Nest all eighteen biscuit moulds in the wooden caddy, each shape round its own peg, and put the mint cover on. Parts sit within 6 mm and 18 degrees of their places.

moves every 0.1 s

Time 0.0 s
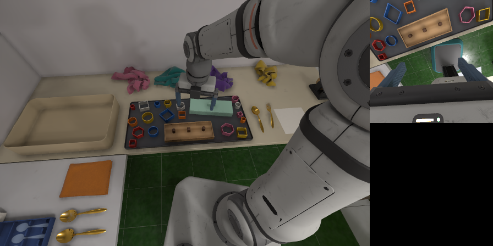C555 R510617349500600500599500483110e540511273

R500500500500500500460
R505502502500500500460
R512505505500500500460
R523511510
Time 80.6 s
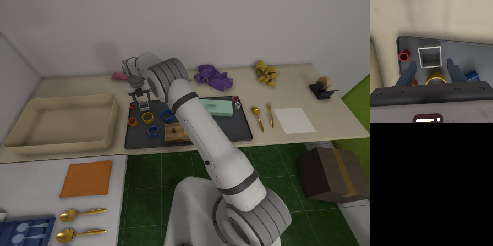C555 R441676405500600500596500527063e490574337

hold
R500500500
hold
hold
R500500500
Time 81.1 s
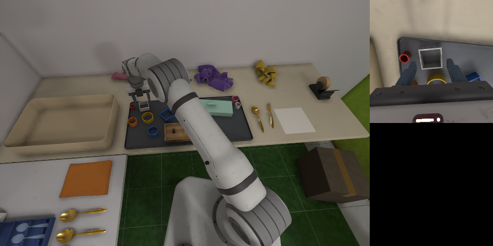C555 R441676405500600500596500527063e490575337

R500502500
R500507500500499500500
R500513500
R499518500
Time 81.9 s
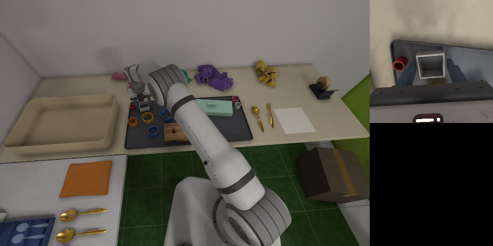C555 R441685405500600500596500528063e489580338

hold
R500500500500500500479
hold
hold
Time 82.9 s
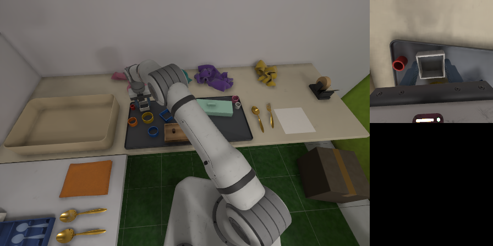C555 R441685405500600500596500528053e489579338

R517478488500501500500
R527476482500503500500
R536479476500504500500
R540484472499503499500
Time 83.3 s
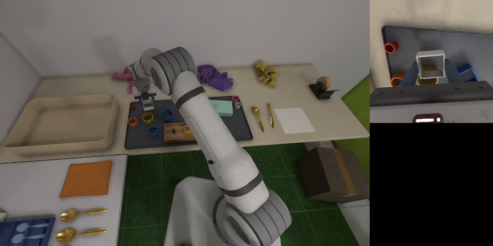C555 R452675398499600501597500525053e495563334

R543488471499503499500
R543490471499504500500
R544492471500504500500
R544494471500504499500
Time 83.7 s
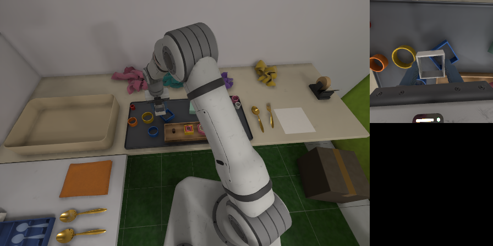C555 R470671386499600500598501520053e505547327

R544496471500504499500
R544498471499504500500
R544499471499504500500
R543500471500504499500
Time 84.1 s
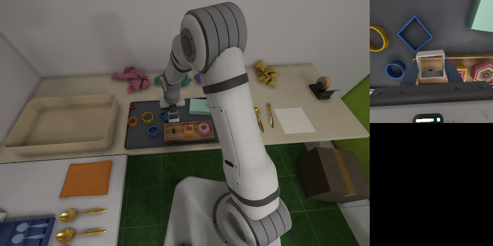C555 R488670374499600500599501514053e514537322

R541501473500503499500
R537503475500503500500
R528505481
R518505488499501499500
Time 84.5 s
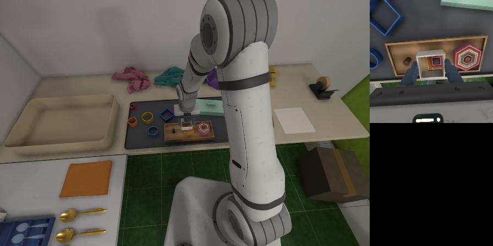C555 R504671364499600501600501510053e522531318

R508503495499501499500
hold
R500500499
hold
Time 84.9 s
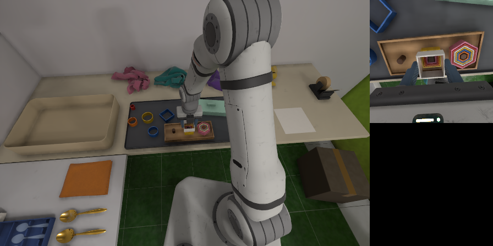C555 R506672362500600500600500509053e522531319

R500500500
R500502501
R500504500
R500505500
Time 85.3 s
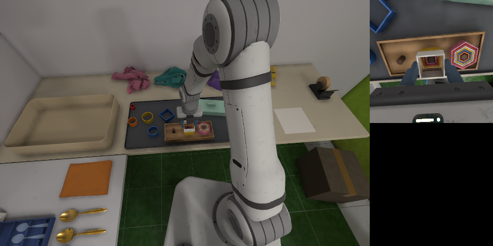C555 R506673362500600500600500509053e522532319

R500505500
R500505500
R500505500
R500505500
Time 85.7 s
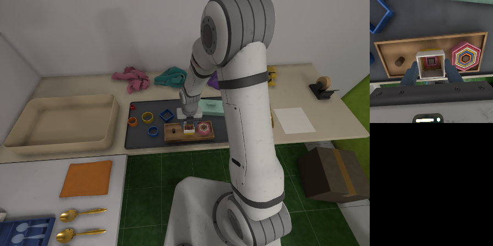C555 R506675362500600500600500509053e522533321

R500505500
R500506500
R500506500
R500506500
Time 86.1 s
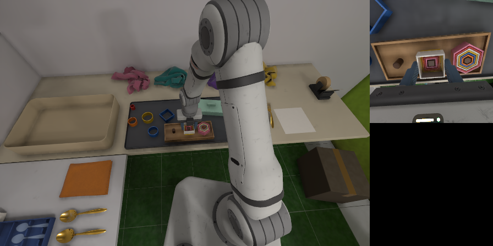C555 R506677362500600500600500509053e521535322

R500505500
R500505500
R500506500
R500506500
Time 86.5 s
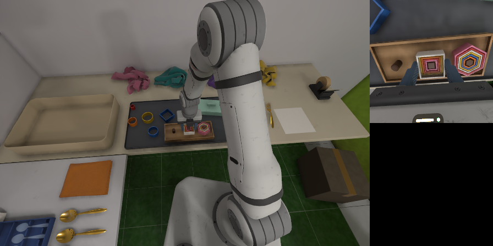C555 R506679362500600500600500509053e520536324

R500505500
R500503500
hold
hold
R500500500500500500510
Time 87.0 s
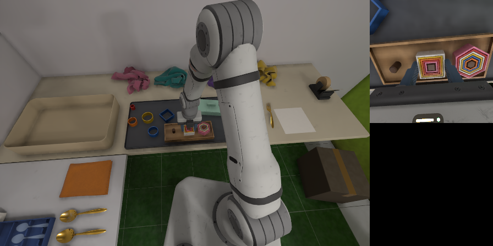C555 R506681362500600500600500509053e520537325

R500498500500500500507
R500492500
R500484500
R498479501500499500500
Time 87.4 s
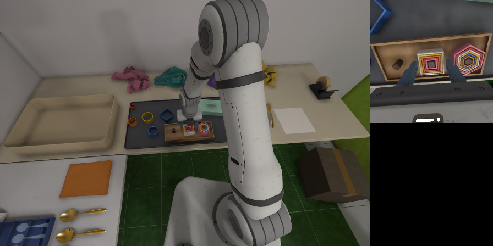C555 R506677362500600500600500509060e521535323

R495478504500497500510
R488482511500492500500
R481486517500487500500
R475491520500484500500
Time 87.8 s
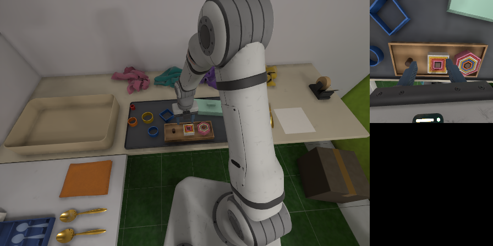C555 R500670368500600500597500523060e520533319

R472495522500483500500
R472498523500483500500
R472500524500482500500
R472502524500482500500
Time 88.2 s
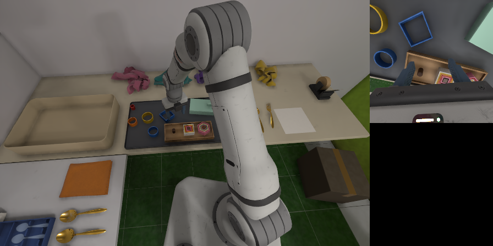C555 R488669377500600500588500547070e515537323

R472504524500483500500
R474508522500484500500
R477511520500485501500
R483513514500489501500
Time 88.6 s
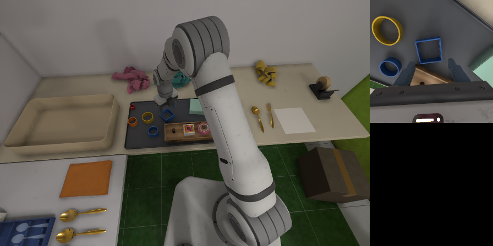C555 R478672385500600499577500564070e509546328

R490513508501494500500
R496508503
hold
R500500500500500501500
